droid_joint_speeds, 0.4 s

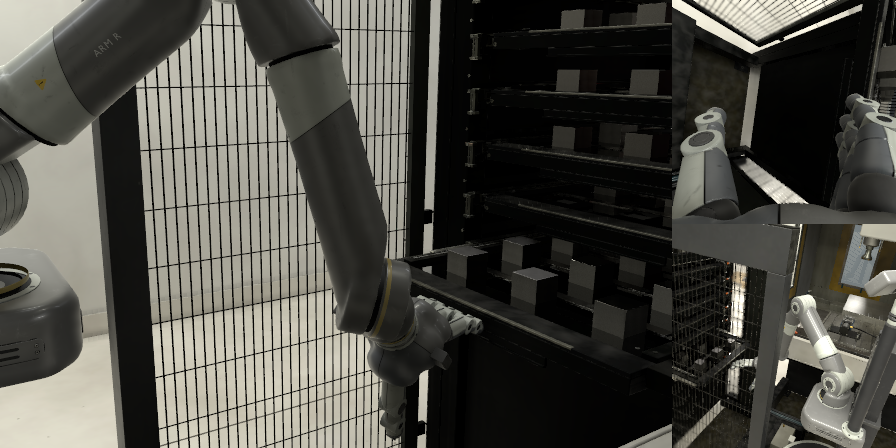R joints 26 44 -7 120 86 57 -155, 612 -118 705, 63 42 -65, 68 10 73, 152, tips 0 -93 176, 30 90 178, 0 90 178, -30 92 177. Torso joints 607. Camera 34 -816 1131, 51 83 -23, 85 -52 0

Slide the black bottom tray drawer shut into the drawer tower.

[-0.39, 0.14, -0.01, -0.35, 0.85, -0.44, 0.07, 0.00, 0.000, 0.000, 0.000, 0.000, 0.000, 0.000, 0.000, 0.000, 0.000, 0.000, -0.002, 0.001, 0.000]
